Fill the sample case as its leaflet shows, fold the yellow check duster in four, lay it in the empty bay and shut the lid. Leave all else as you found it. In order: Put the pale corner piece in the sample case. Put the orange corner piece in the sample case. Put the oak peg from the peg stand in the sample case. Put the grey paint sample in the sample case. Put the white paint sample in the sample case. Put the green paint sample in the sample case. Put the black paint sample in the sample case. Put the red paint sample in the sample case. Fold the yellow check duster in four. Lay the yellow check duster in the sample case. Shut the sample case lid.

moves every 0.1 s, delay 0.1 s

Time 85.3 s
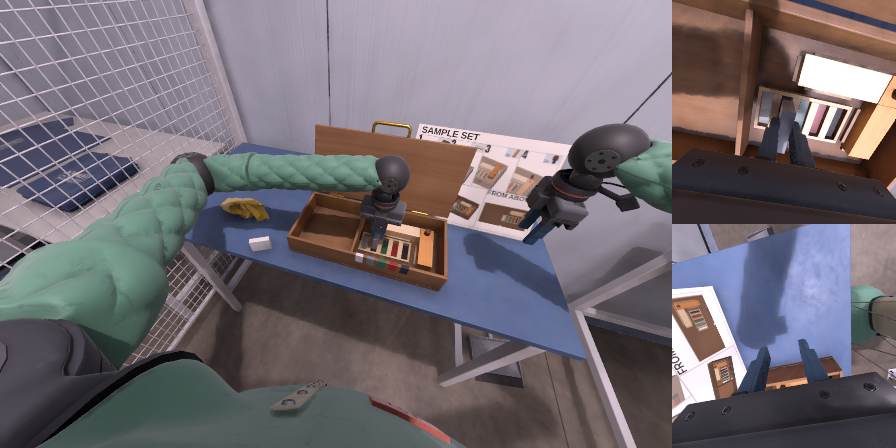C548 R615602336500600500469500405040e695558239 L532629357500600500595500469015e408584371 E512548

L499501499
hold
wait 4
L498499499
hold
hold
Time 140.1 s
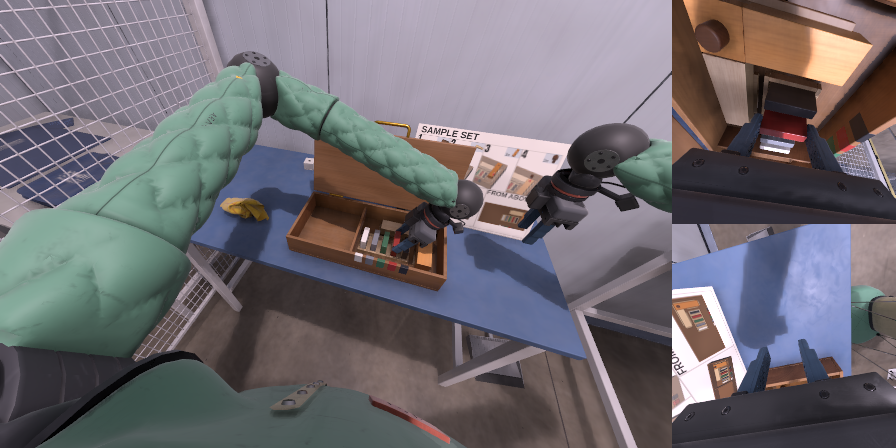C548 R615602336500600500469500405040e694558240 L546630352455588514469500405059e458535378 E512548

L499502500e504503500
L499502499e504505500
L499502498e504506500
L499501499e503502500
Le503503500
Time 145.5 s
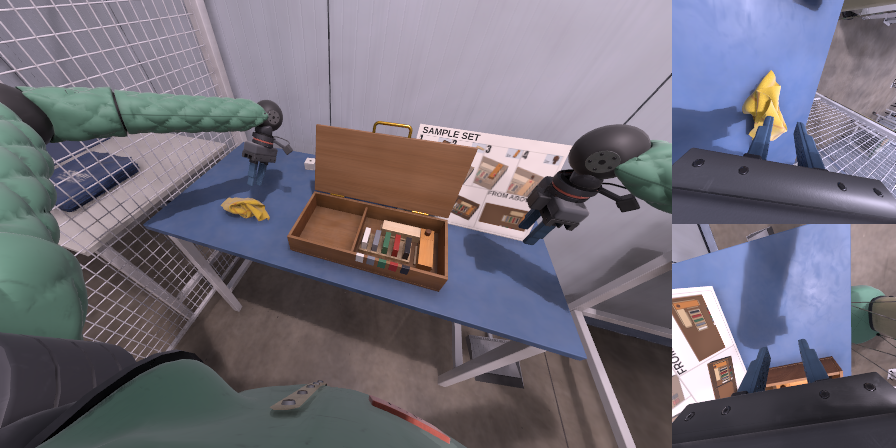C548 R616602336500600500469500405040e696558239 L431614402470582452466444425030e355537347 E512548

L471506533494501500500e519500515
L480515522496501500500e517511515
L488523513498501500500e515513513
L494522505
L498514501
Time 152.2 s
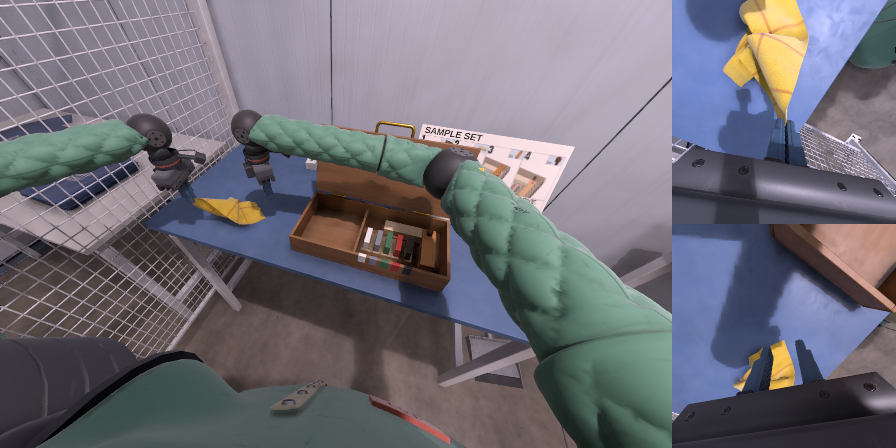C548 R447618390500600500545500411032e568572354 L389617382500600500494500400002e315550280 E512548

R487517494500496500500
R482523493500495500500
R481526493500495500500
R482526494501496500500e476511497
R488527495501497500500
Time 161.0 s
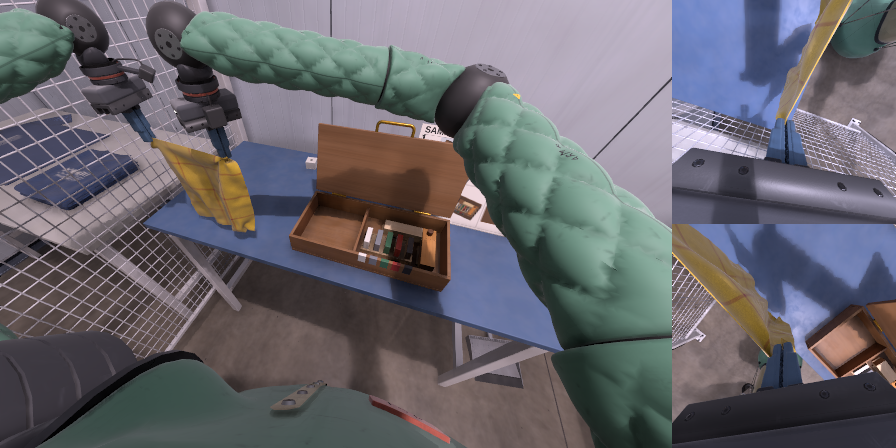C548 R437570368496600502578501562002e563534355 L382569386502600499482500402002e316544283 E512548

R507500496498528498500e495499500
R506499497499528498500e497496499
R506499498499529498500
R505499497499529498500
R505499497499529499500
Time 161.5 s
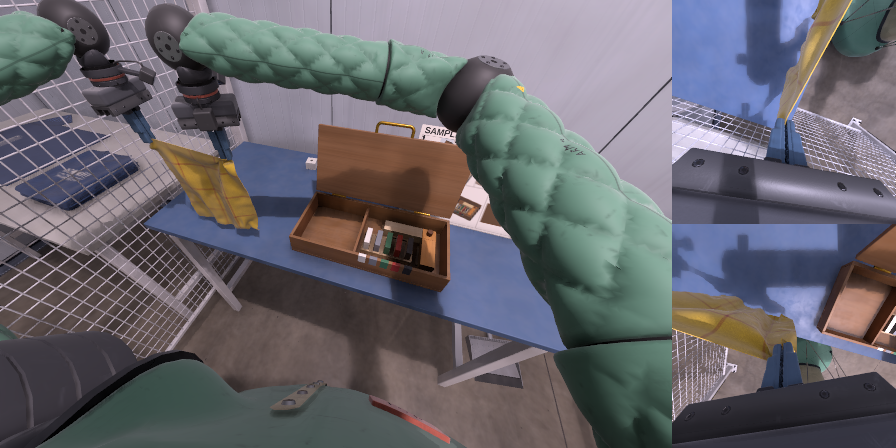C548 R438570368499600502599501514002e563531355 L382569387502600500482500402002e316544283 E512548

R505499497499529499500
R505499498499529499500
R504500498499529499500
R503500498499530499500e495496499
R502500498500529499500
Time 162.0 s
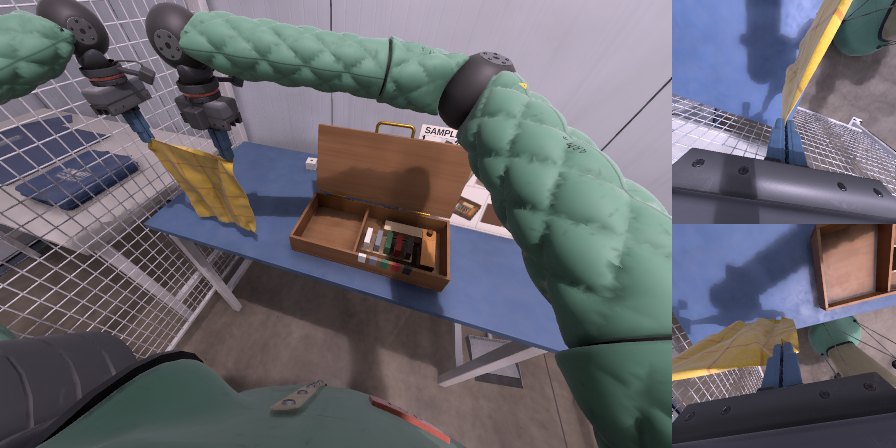C548 R438570368500600501592500462002e564530354 L381569387501600500483500402002e316545283 E512548

R502499498500529500500
R502498498500530500500
R502499499500530500500
R501499499500528500500
R501499498500524500500
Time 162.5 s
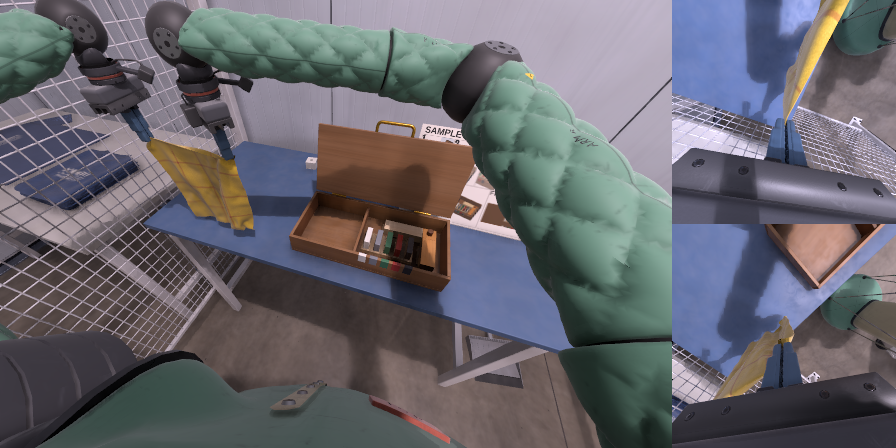C548 R438570368501600500560500420002e564527354 L381569387500600500483500401002e316544283 E512548

R501499498500520500500
R501499498500512500500
R501499498500506500500
R501498499500503500500
R501498499500503500500
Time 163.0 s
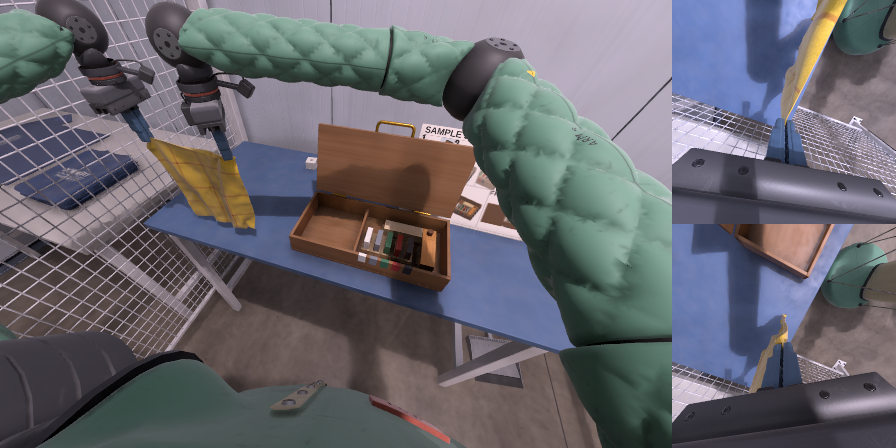C548 R438570368501600500534500406002e564526354 L381569387500600500483500401002e316544283 E512548

hold
hold
hold
hold
hold
hold
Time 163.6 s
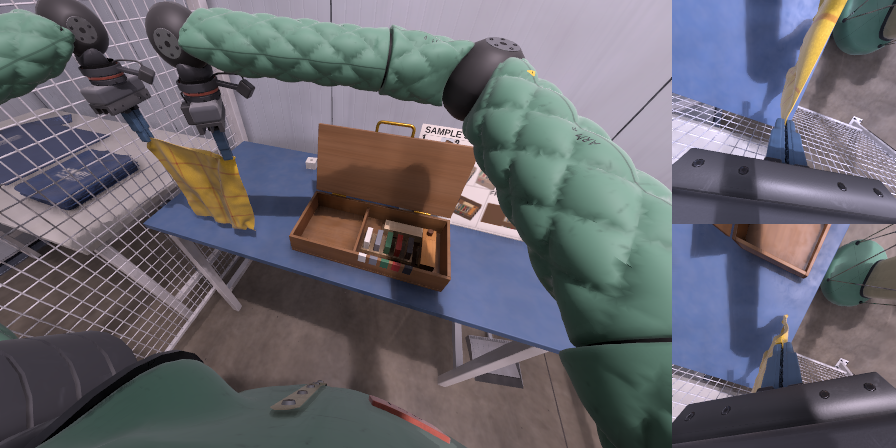C548 R438570368501600500531500405002e564526354 L381569387500600500483500402002e316544283 E512548

hold
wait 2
R503504500 L502503501
R504511504 L502510505
R507519511e499511502 L504518512
R509524519 L506523520
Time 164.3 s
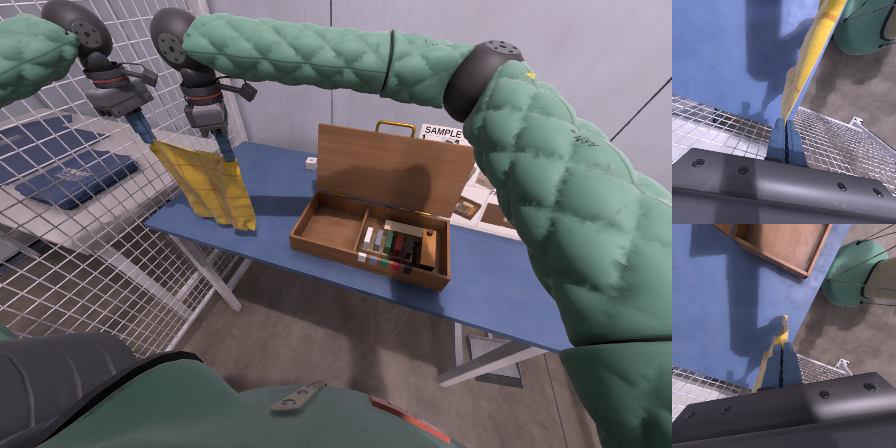C548 R439572369501600500531500405002e564527354 L381571388500600500483500402002e316544284 E512548

R511524526 L508524527e509491523
R513524530 L510524531e511491529
R514524532 L512522533e513491532
R513523532 L512523532e514492532
R512522532 L511522532
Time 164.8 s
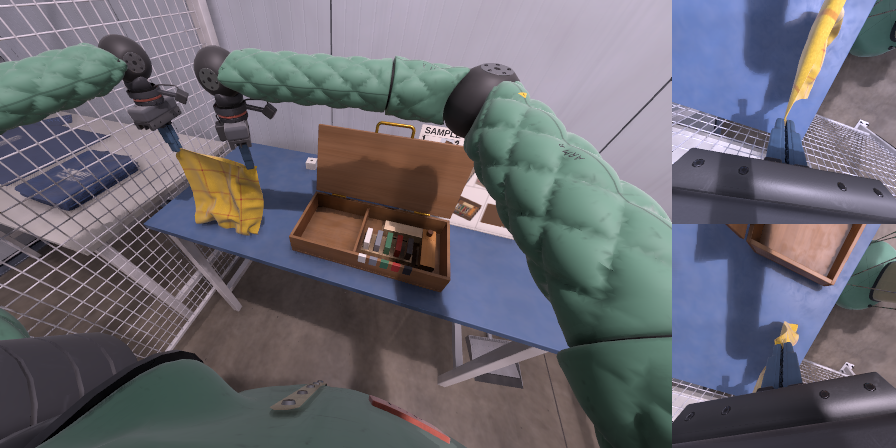C548 R444587383501600500531499405002e568535355 L385586403500600499483500402002e320541295 E512548

R513523533 L511522532
R513523532 L511522532
R513523532 L512523533
R512523533e491517501 L512522533e522496536
R512523533e489516501 L511522532e515497523
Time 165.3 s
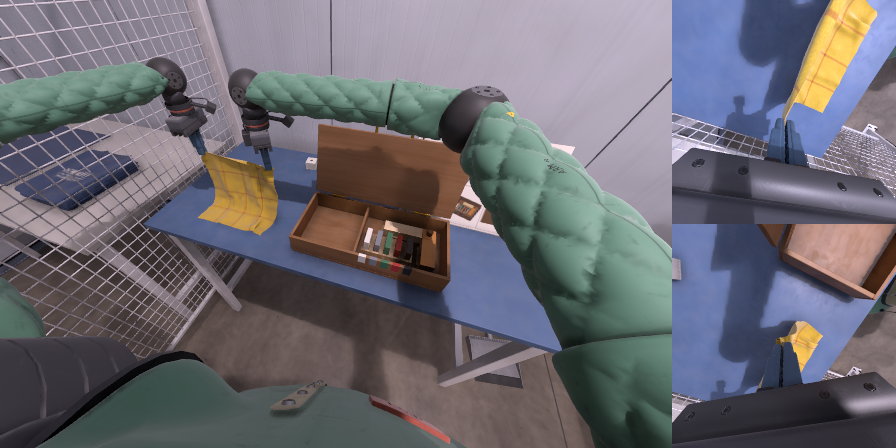C548 R450600401501600499531499405002e569543355 L391599421500600499483500402002e328539311 E512548

R513523532e487517501 L511522533e525500537
R512522531 L512522532
R512521529 L511519529
R510516524 L508515523
R507510515 L506510515
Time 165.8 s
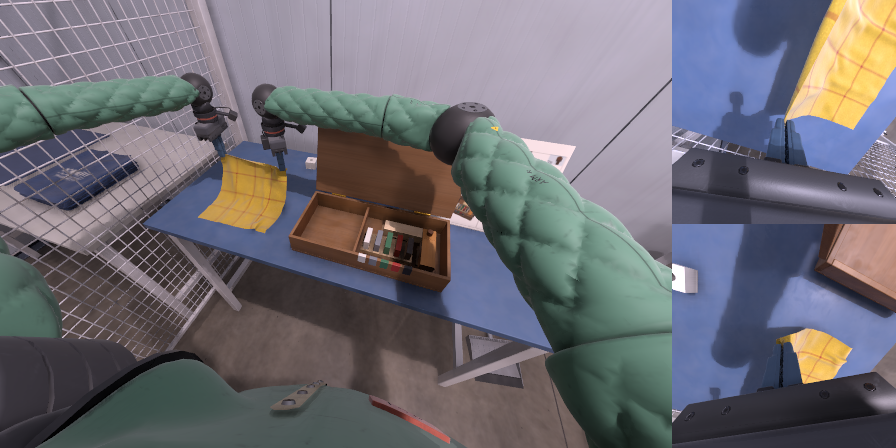C548 R456613418500600499531499405002e566550355 L397612438500600500483500402002e338538326 E512548

R505504507 L503504508
R503500503 L502500503
L501499500
hold
R501499499
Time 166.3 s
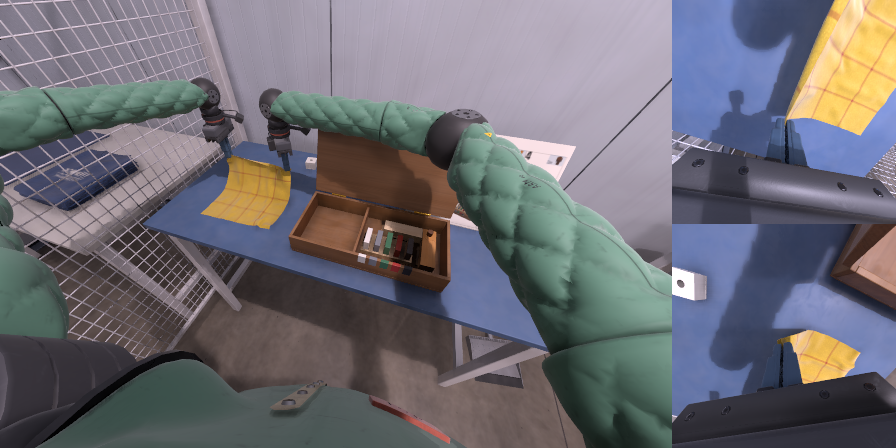C548 R457617424501600500531500405002e565552355 L399616443500600500483500402002e342539330 E512548

hold
hold
hold
R501497498
R501497497 L500497497
R500497494501500500500 L499497493501500500500
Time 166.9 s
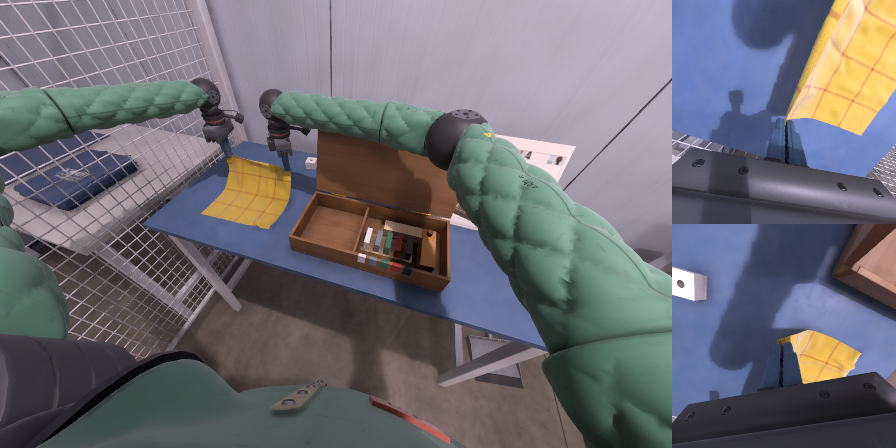C548 R457617424501600500531500405002e565552355 L398616444500600500483500402002e342539331 E512548

R498498489502499499500e492500500 L497498487503499499500
R494498481504498498500e493497500 L492498477505498498500e486502483
R491497473506497498500e495497500 L487497466506497498500e479504473
R489497466508497498500e498496500 L485496458507496498500e473507462
R489500463509497498500 L485500454508496498500
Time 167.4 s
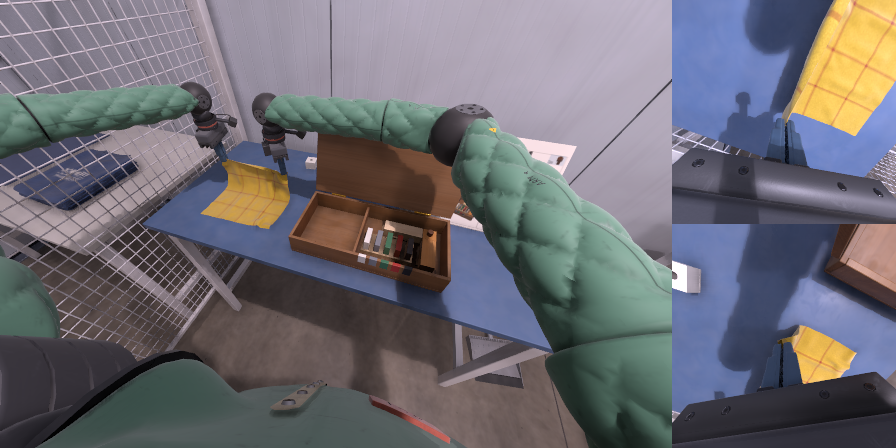C549 R455617416502600506534505406002e566550354 L395616435502600507485507401002e334540320 E512548

R489503464508497498500 L486503456509497498500
R490507466508497498500 L487507460508497498500
R491510468508498498500e490501501 L489511464507498498500
R492513469507499498500 L490513466507499498500
R493515470507500498500 L491514468508499498500
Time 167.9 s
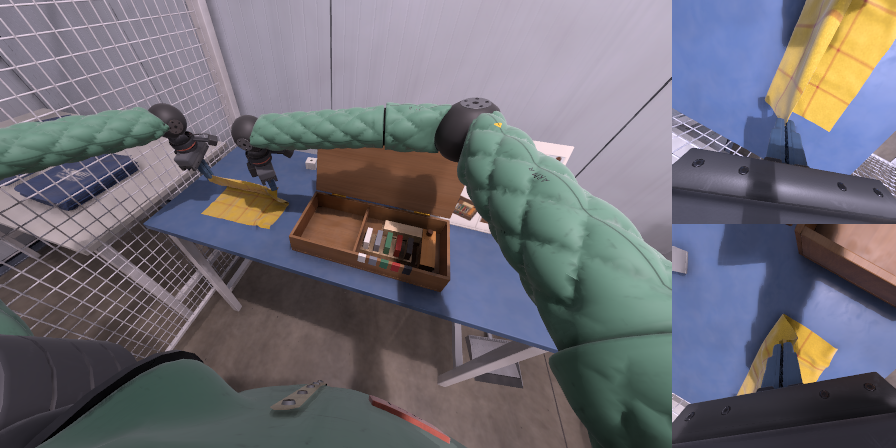C548 R449620399505597522539518410002e568547355 L388620414505597522491522403002e320546295 E512548

R493517470507500498500e485505501 L492517469508499498500
R494518473507500498500e483505501 L493518472507500498500
R495519476506500498500e484507500 L493519475506500499500e496507486
R497518482504500499500 L495518482504500499500e496505485
R499518488503500499500 L497517487503500499500
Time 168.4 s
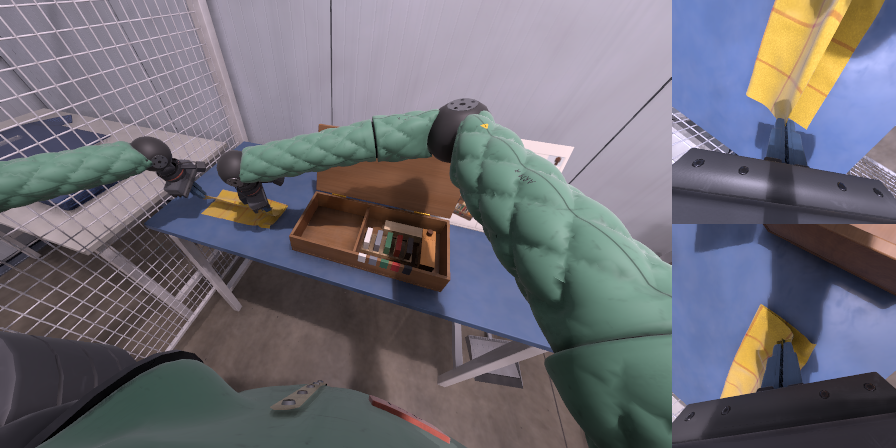C548 R445630385508594534540528413002e563548356 L385630400508594534493534406002e314551277 E512548

R500519493 L499518491502500500500
R500517495 L499517494
R501515496e492512499 L499514496
R501509497500500500523e492507500 L499509497500500500523e502500506
R501503498
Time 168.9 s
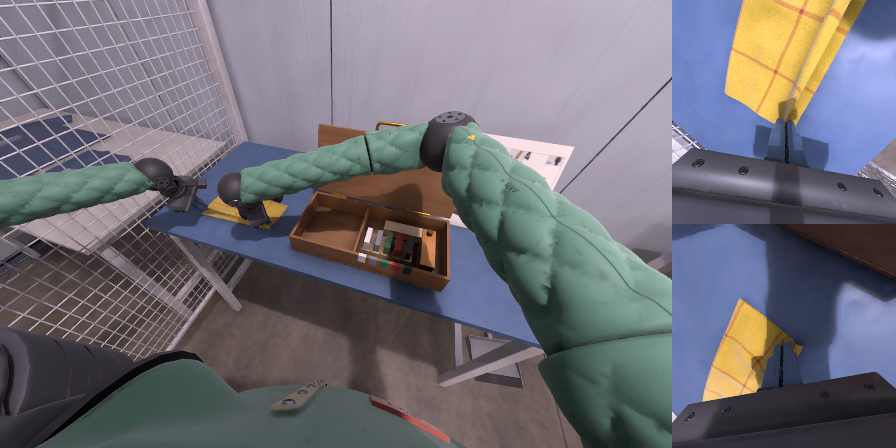C548 R444641381509593536540530414002e561554356 L384640396509593536493537407002e313552274 E512548

hold
L501496499
R501498499 L501498498
R500493497 L500493496
R499486494 L499485494
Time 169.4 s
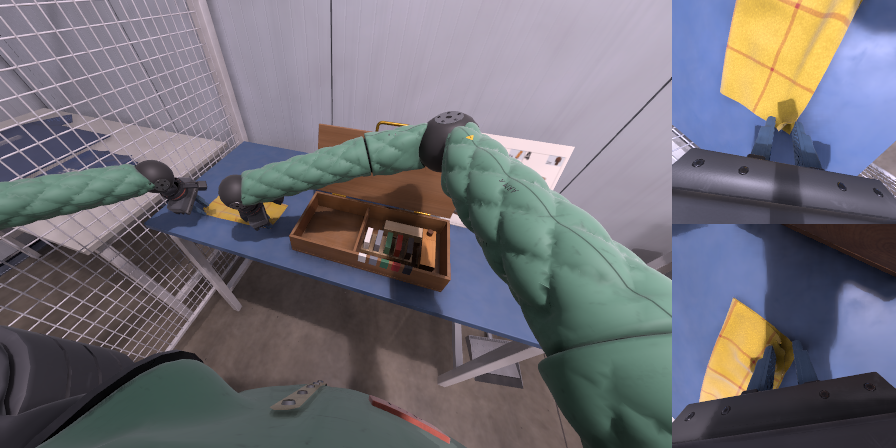C548 R444641381509593536541530414025e561554356 L383640396509593536493537407025e313552274 E512548

R498477490 L499477490
R499471488500499500500e496487501 L500471488500499500525
R501468488499498500500e499485500 L503468488500497500500e500501497
R505469489498496500500e504487500 L507472491498494500500e501501501
R512469491497492500500e514488500 L514480496497489501500
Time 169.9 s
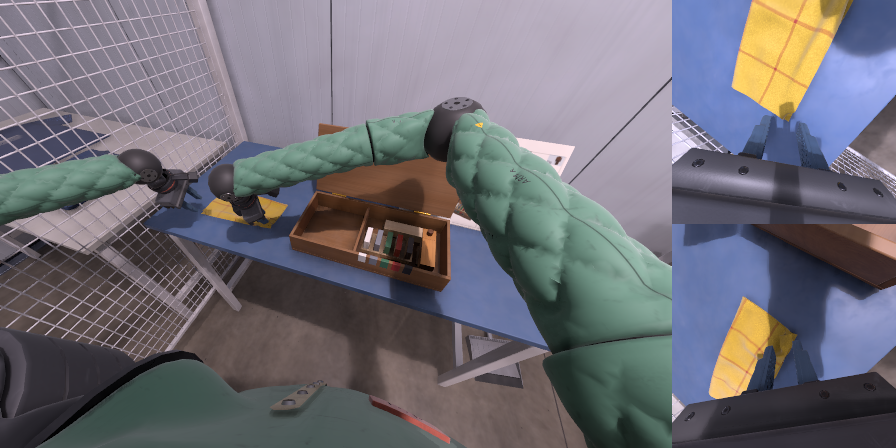C548 R443629377508593536542530414025e562546356 L383628391508593537495537407048e312552267 E512548

R519470493495488499500e522488499 L520488501496485501500e507495529
R523472494493486499500e526487498 L524494502495483501500
R525474495493484498500 L525496503495482500500e509499537
R524471495493484498500 L525493504495482499500e511490540
R523474494494485498500 L523494502495483499500
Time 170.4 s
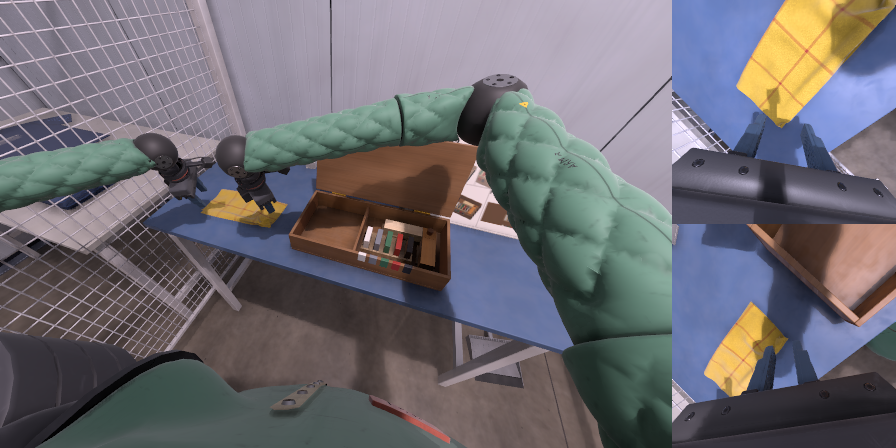C548 R453614373502596528561521423025e576537355 L393622392498595530520530407050e314550279 E512548

R515484495496490499500 L515497500497489500500
hold
hold
hold
hold
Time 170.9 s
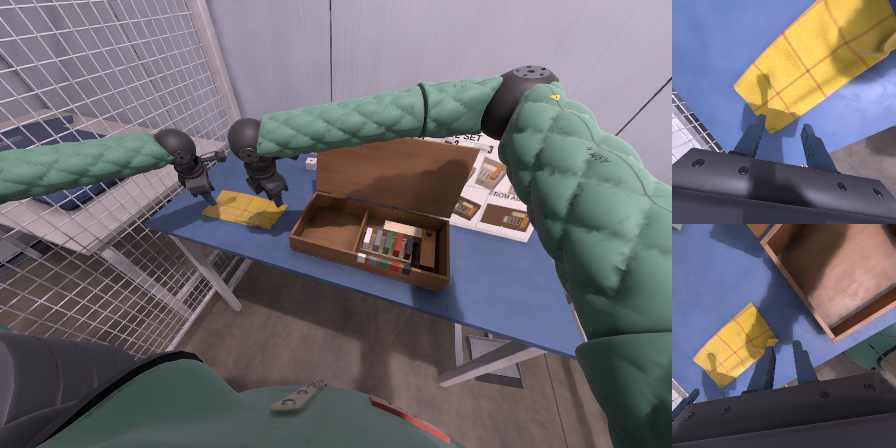C548 R458608372500597523572516432025e583535354 L398622392494597525535526410050e316549287 E512548

hold
R513488498498493498500 L512496501498493499500
R523477496495487497500 L522495503496485499500
R527473496494484497500 L528495503495482499500
R526474495494483497500 L527495503495482498500e516492535
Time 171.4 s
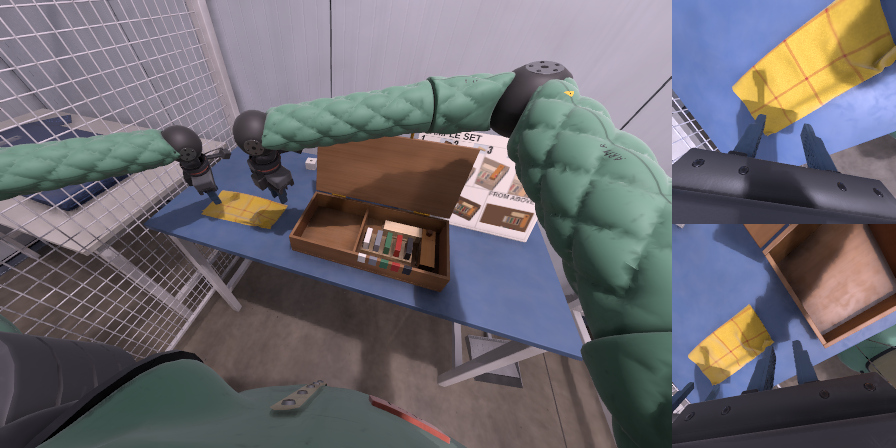C548 R464604372501598519578512439025e589532353 L403622394493597522545523414050e319548294 E512548

R526474495495483496500 L526494503496482497500e517490534
R526474496496483496515 L526494503496481497500e517492533
R527476497497482497500 L526495502496482497500
R527476499497482498500 L527494503496482497500
R528477500497482499500 L527494504496482496500
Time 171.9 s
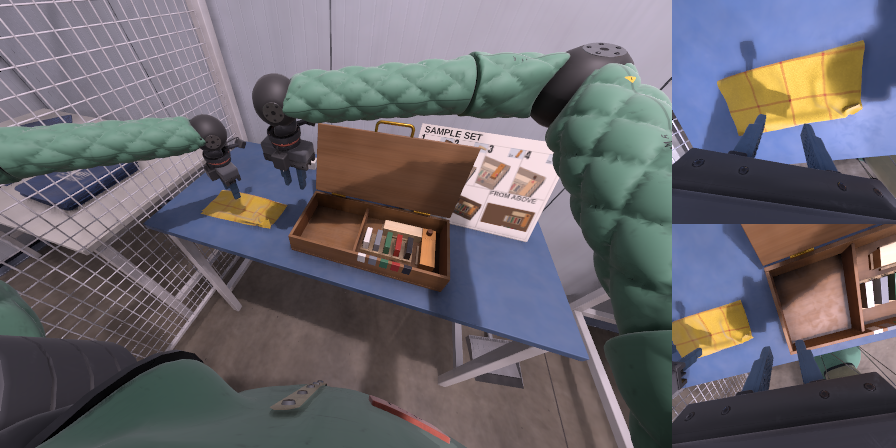C548 R477590370502599512594502466040e601526348 L417619396492599511572513432050e326543309 E512548

R528479500497482499500 L527495504496482496500
R528479500498482499500 L527495503497482496500
R527479501498481499500 L526495503497482496500
R527480501498482499500e521497491 L522495502498485496500
R527480501498482500500 L518496502499488497500
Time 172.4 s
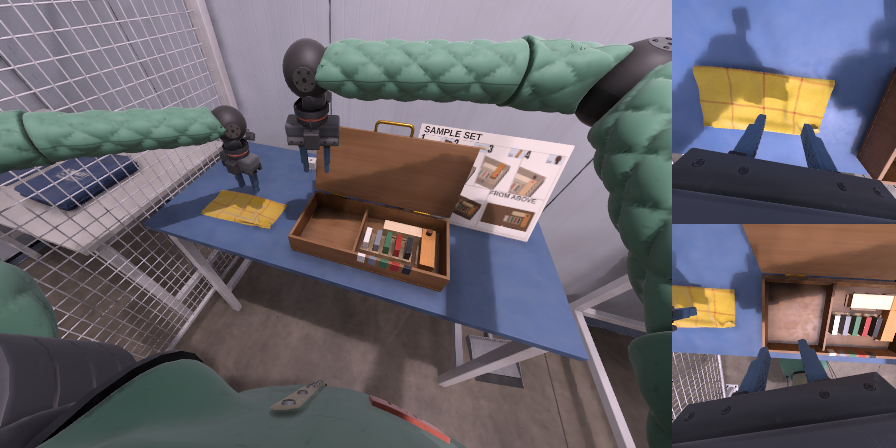C548 R491579371500600507600500500040e615524343 L430617398497600502592504460050e333542321 E512548

R527480501498482500500 L512496501499492498500
R528481501498482499500 L507497500499496499500
R528480501498481499500 L504498500
R527481501498482499500 L502499499500499500500
R528480502498482499500
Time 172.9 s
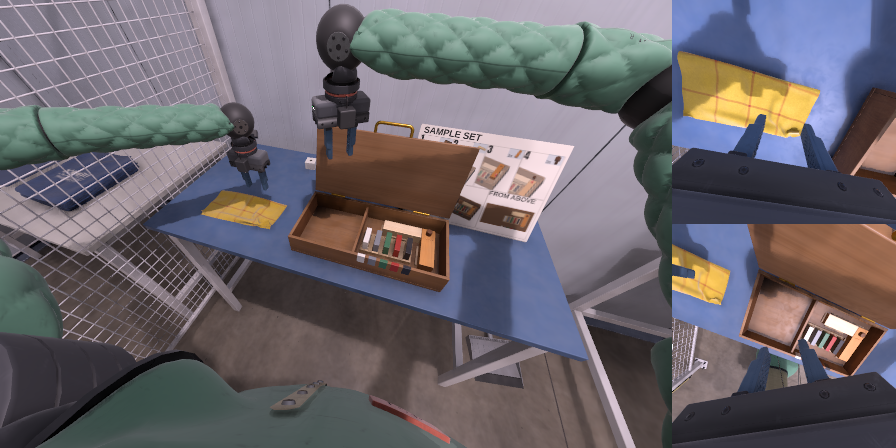C548 R505569372499600504594500534040e627523336 L436617399500600500596500473050e336541325 E512548

R528481503498481499500 L501498499
R528483506499481499500e514499491
R528484510499481499500e513501492
R528486516499482499500e509504495
R527490521499482499500e507507497
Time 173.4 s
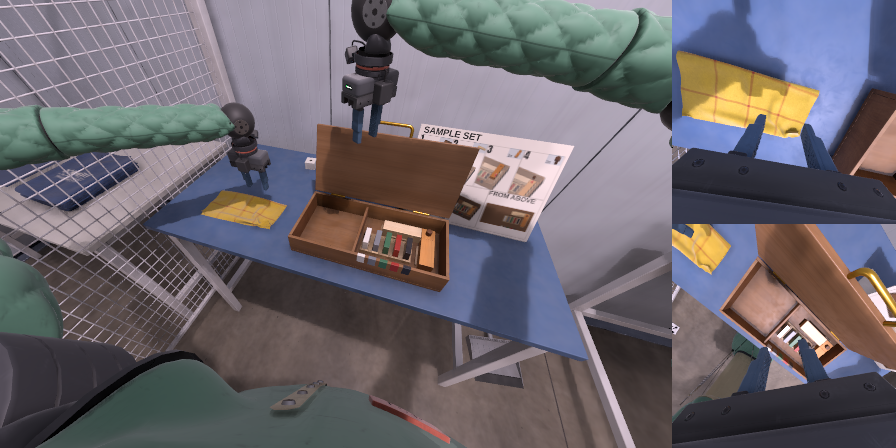C548 R520560376500600501576500565040e637522330 L436617399500600500596500473050e336541325 E512548

R526493527500482500500e504508499
R525496530500482500500e503509500
R525498533500482500500
R525499534501482500500
R521499529501485499500
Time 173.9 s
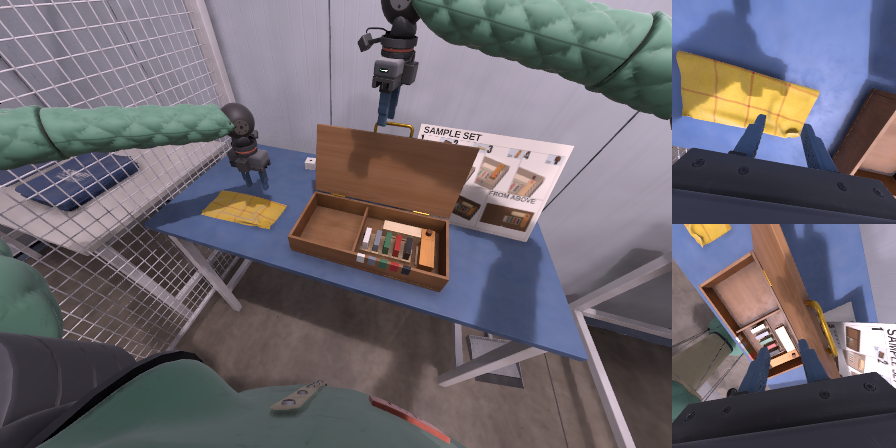C548 R534558391500600499550501587040e641525328 L436617399500600500596500473050e336541325 E512548

R517498523501488499500
R511498515501492500500
R507498508501495500500
R504499503
R502499501
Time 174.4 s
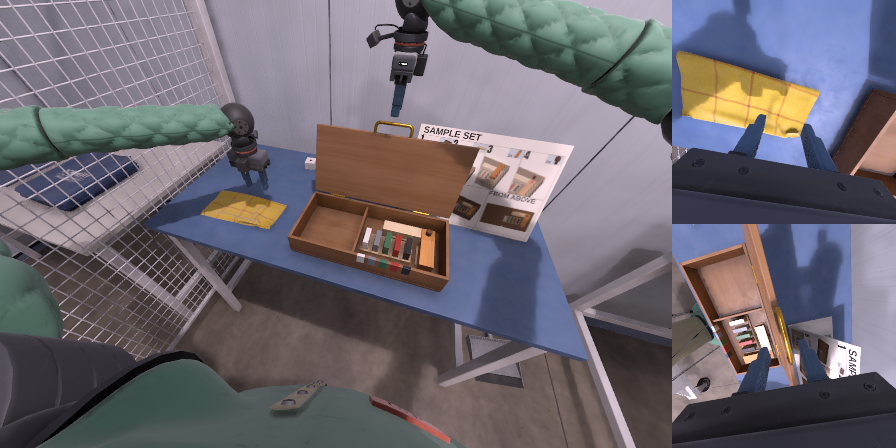C548 R541558403500600500531500595040e641527328 L436617399500600500596500473050e335541325 E512548

R501499499500500500500
hold
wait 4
L500498498
hold
hold
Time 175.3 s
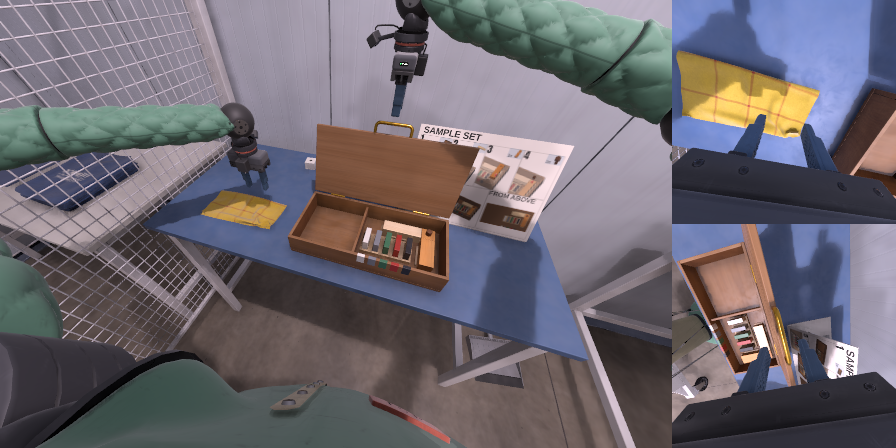C548 R542558404500600500531500595040e641527329 L436617399500600500596500473050e335542325 E512548

hold
L503502497500500500496
L507507495
L512516492500501500500
L517523489e510505514
L519528487e512505516
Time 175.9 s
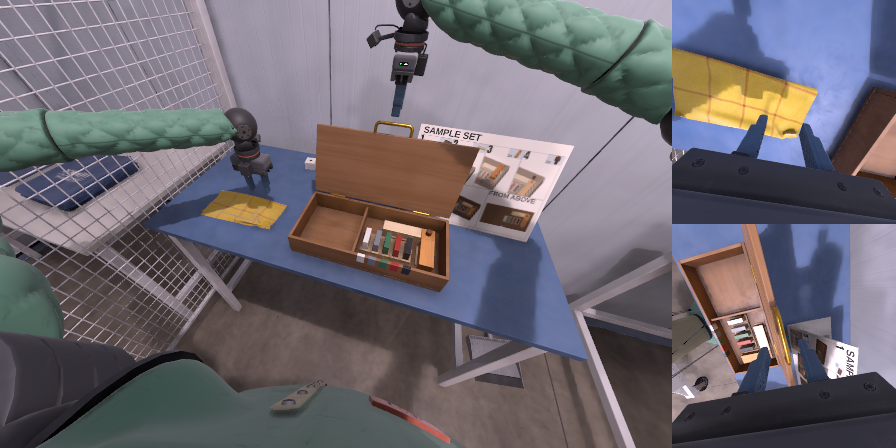C548 R542558404501600500531500595040e641527329 L438621398500600500596500473046e337543326 E512548

L519528488501501500500
L514528490
L508526494
L504524496
L502521498
